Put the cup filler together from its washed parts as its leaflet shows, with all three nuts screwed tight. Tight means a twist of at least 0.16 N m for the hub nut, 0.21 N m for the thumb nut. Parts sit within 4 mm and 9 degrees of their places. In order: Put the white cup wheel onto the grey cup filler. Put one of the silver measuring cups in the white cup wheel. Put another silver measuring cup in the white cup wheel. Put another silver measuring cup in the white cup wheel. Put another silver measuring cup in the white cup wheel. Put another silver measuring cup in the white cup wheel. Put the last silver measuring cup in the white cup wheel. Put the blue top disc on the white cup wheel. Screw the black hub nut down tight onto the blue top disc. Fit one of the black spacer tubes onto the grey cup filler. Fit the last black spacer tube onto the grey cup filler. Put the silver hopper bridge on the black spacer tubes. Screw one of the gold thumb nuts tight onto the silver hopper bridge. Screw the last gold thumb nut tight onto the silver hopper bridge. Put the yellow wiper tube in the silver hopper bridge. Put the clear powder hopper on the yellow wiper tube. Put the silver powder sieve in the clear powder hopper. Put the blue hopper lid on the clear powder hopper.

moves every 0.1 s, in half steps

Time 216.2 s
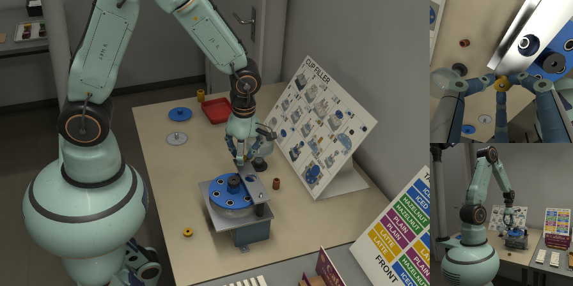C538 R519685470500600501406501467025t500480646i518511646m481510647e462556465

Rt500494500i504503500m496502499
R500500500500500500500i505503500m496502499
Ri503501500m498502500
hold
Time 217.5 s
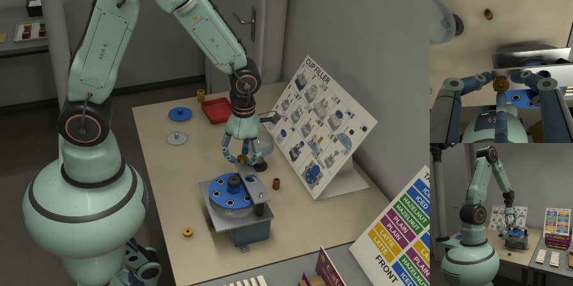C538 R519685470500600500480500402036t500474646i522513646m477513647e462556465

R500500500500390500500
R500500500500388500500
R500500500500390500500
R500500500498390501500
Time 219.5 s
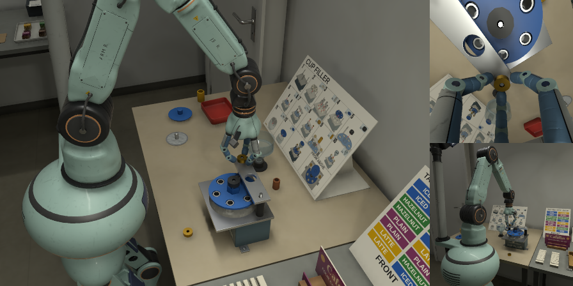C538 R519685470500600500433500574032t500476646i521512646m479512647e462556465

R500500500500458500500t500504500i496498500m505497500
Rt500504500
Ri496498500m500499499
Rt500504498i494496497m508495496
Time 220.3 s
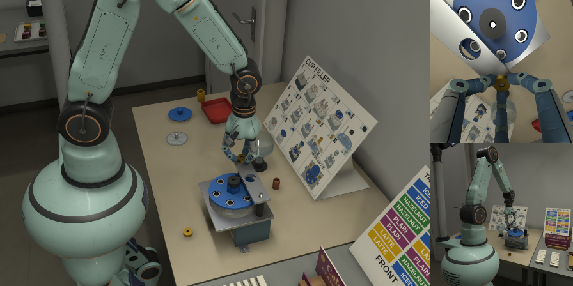C538 R519685470500600500450500587021t500482646i517509646m484510646e462556465

R500498500500602500500t500517492i478489487m523486486
R500498500500600500500t500519490i475488485m525485484
R500498500500602500500t500520489i474487483m525484482
R500498500500602500500t500519489i475487484m525484483
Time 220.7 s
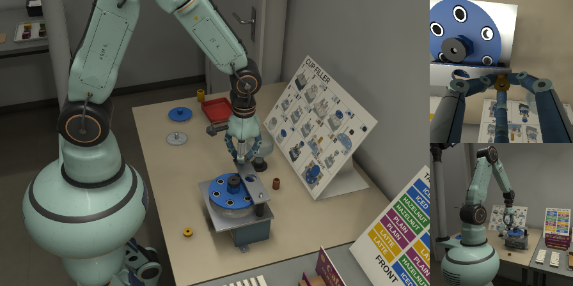C538 R519685470500600500524500597021t500482646i517509646m485509646e462556465

R500498500500602500500t500519490m524485484
R500498500500600500500
R501498502500602500500
R501498502502602499500
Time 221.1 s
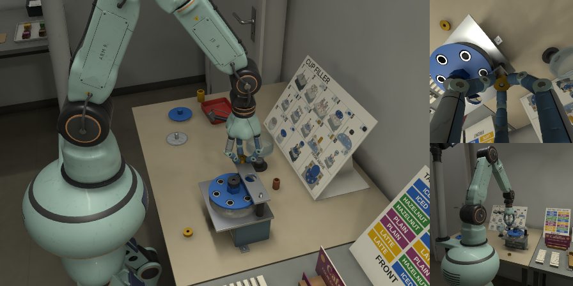C538 R519685470500600500584500554021t500482646i517508646m485509646e462556465

R501498502502600499500i475489485
R503498501500600500500
R503498501500602500500
R503498501500602500500
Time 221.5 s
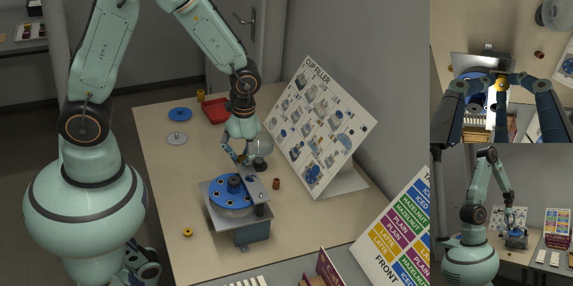C538 R519685470500600500598500481021t500482646i517509646m485509646e462556465

R503498501502590499500
R503498501502568499500
R503498501500550500500
R503498501500544500500
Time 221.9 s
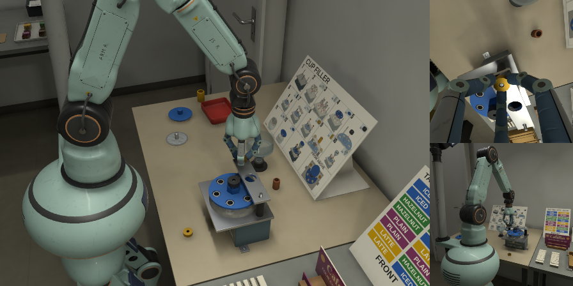C538 R519685470500600500578500437021t500482646i517509646m485509646e462556465

R503498501500544500500m523485485
R503498501500546500500
R503498501499546498500
R504498499499544498500
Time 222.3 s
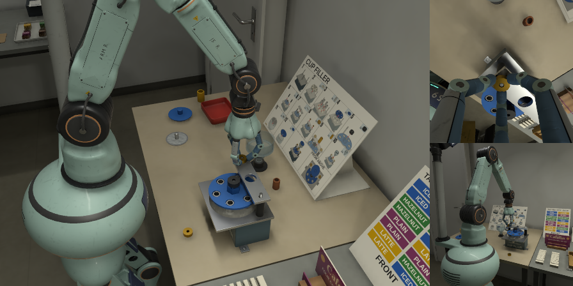C538 R518685470500600500552500415021t500482646i517509646m484510646e462556465

R503498498502544499500t500518490i476490486
R503498498502544499500
R503498501500536500500
Ri475491485m522483484
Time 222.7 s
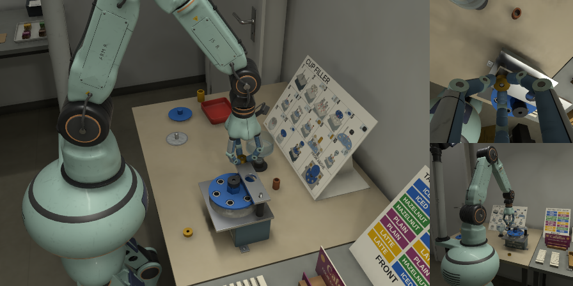C538 R518685470500600500527500404021t500482646i518508646m485511646e462556465

hold
Rt500520489i473491484m523481483
hold
R503498498499512498500
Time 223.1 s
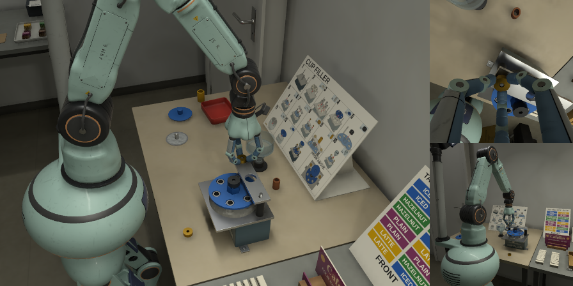C538 R518685470500600500525500403021t500482646i517508646m485510646e462556465

R503498498499530498500
R504498499502542499500
R503498498502546499500i472492484m523481483
R503498498500536500500
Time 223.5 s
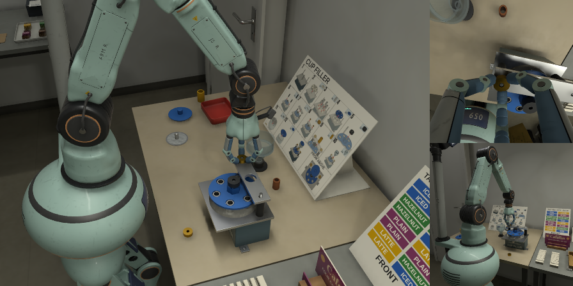C538 R518685470500600500496500400021t500482646i517508646m485510646e462556465

R504498499500518500500
R503498498i472493484m522479483
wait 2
Rt500510495i485495493m512489493
Rt500499500i500499500m501500500
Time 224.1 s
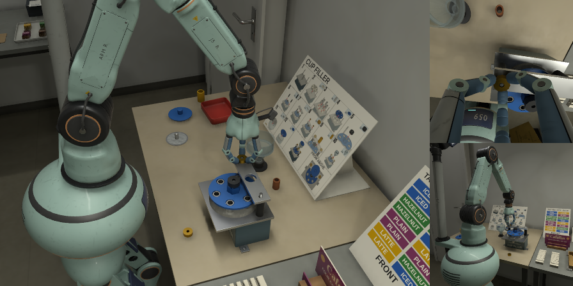C538 R518685470500600500492500400022t500481646i518507646m485511646e462556465

Rt500498500i502501500m498501500
Rt500497500i503503500m496502500
Rt500497500i503503500
hold
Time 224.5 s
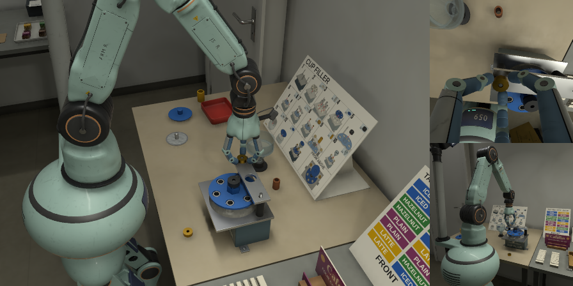C538 R519685470500600500491500400030t500477646i521509646m482513647e462556465

Rm497501500
Rt500498500i501502500
Ri500503500m497500500
hold
Ri500502501
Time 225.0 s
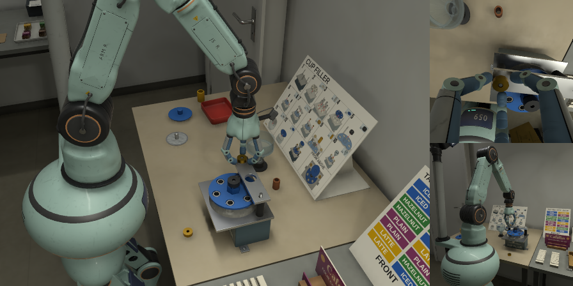C538 R519685470500600500491500400035t500475646i522513646m478514647e462556465

hold
Rt500499500
R501492497
R502478489
R505470479500490500500
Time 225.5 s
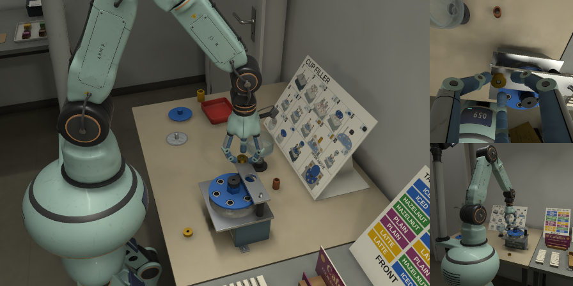C538 R519682468500600500492500400036t500474646i522513647m478514647e461555464

R505474472500476500500
R507482468500466500500
R508486465498464501500
R507488464500462500500
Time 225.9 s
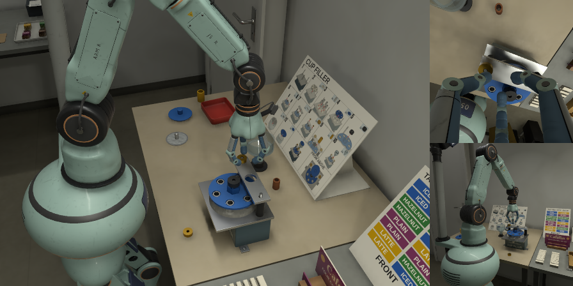C538 R521678461500600500518500402036t500474646i522513647m478514647e458554462

R507492464500462500500
R507494464500464500500
R508494465500464500500
R508494465497464499500
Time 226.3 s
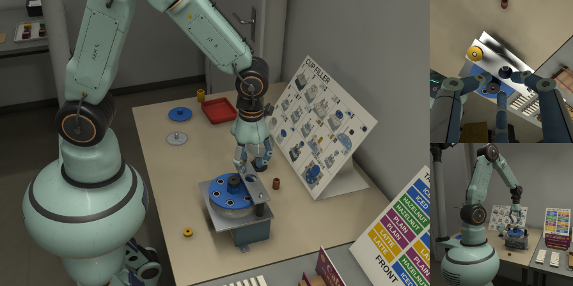C538 R522677453500600501544501410036t500474646i522513647m478514647e459554460

R508496463497462499500
R508496463500462500500
R507496461500464500500
R504498471500472500500
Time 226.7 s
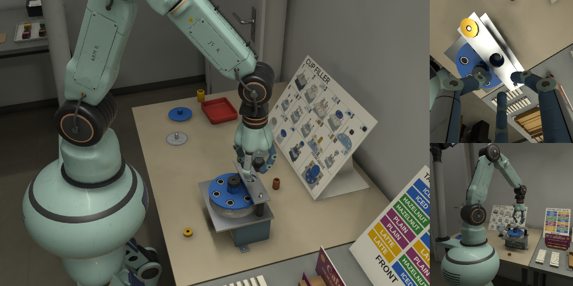C538 R524676445500600501567500426036t500474646i522513647m478514647e460555457

R502498489
hold
R500500500
hold
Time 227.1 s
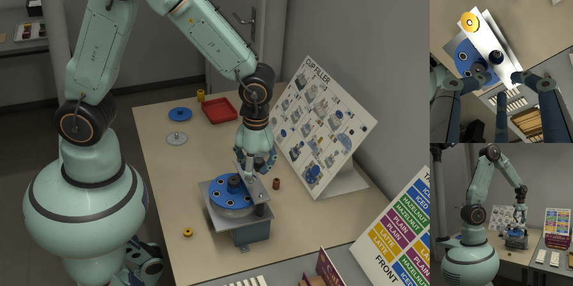C538 R524676444500600501569500428036t500474646i522513647m478514647e460555457

B498502500
B493506500
B485513500
B477520500
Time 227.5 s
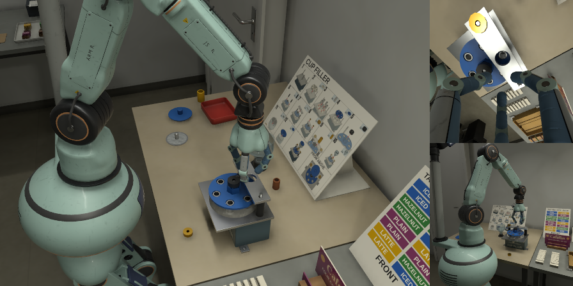C538 R519676446500600501569501428036t500474646i522513647m478514647e456555459

B471525499
B467529499
B463533499
B461534500
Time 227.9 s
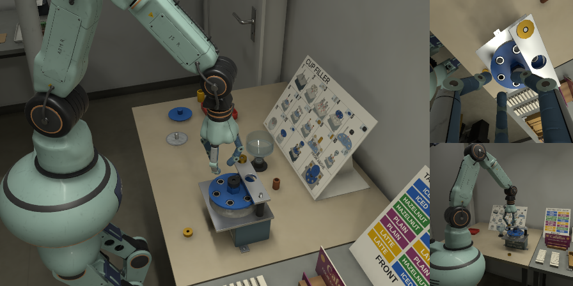C538 R501676455500600501569500427036t500474646i522513647m478514647e439555466

B462533500
B464531500
B468528499
B473524499
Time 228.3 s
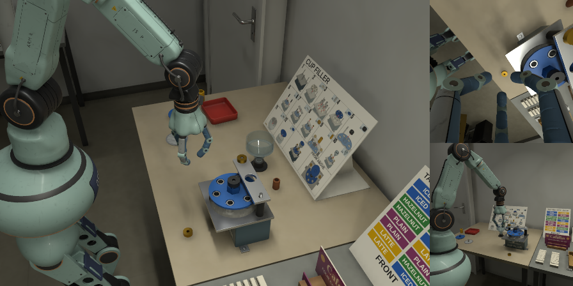C538 R482676463500600500569500427036t500474646i522513647m478514647e420555475

B479519500
B485513500
hold
hold
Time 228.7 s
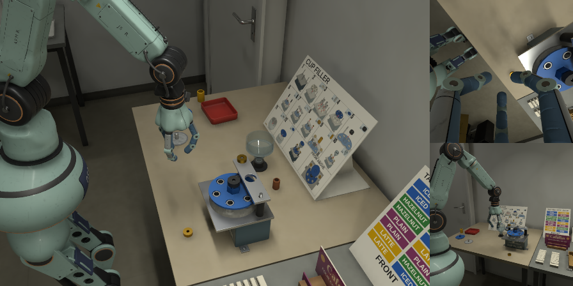C538 R475675466500600500569500427036t500474646i522513647m478514647e412555478

hold
hold
hold
hold
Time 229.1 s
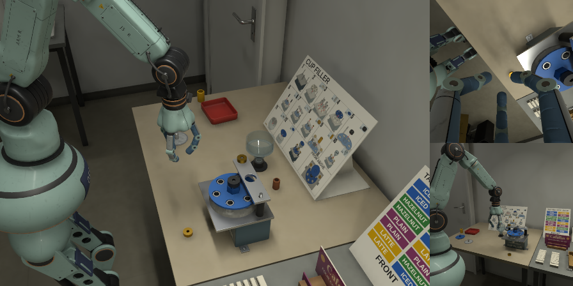C538 R476676465500600500569500427036t500474646i522513647m478514647e412555478

hold
hold
R494512492500492500500t500498501i502501500m498500500
R485526481500484500500
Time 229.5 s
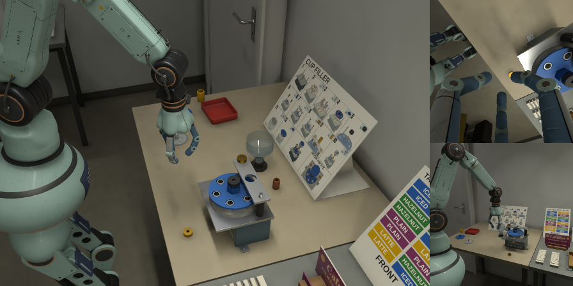C538 R475677464500600500572500430037t500473647i523513647m477513647e412555478

R480542470500476500500t500498500
R475552464500470500500
R477558460500466500500
R481562458499466498500
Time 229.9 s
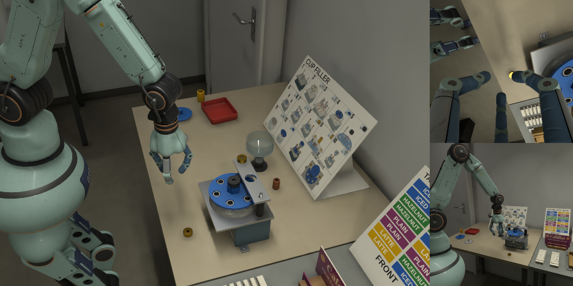C538 R470689456500600501586501448040t500472646i524514647m476513647e417558474

R486564459497466499500
R493564458498464501500
R506564459500464500500
R518564463499466498500
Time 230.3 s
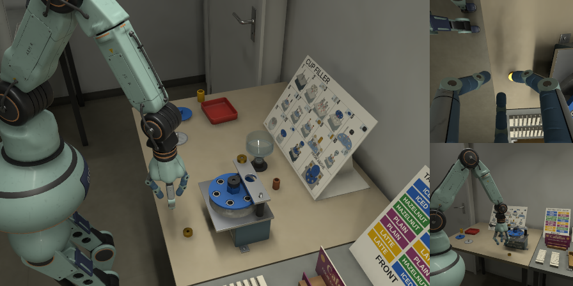C538 R470703447500600501596501473040t500472646i524514647m476513647e428565467

R531562467499466498500
R540558470499466498500
R539552476499468498500
R534546479499472498500
